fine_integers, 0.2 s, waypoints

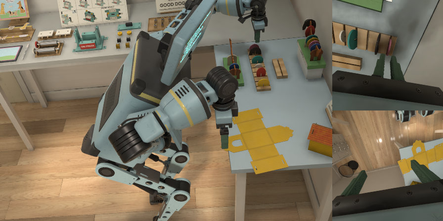R 329 -354 327, 0 0 -100, 0 100 0, 110. L 564 447 89, 1 -1 -100, -1 100 -1, 15. Base. Camera 271 -1170 1268, -10 70 -71, 99 2 -12
32860,-35362,32724,4,31409,3,11000,56423,44680,8929,-231,31345,-95,1475,0,0,0

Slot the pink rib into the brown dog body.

32847,-35376,32723,5,31412,4,11000,56590,44774,8729,-235,31288,-33,1475,-3,-6,2
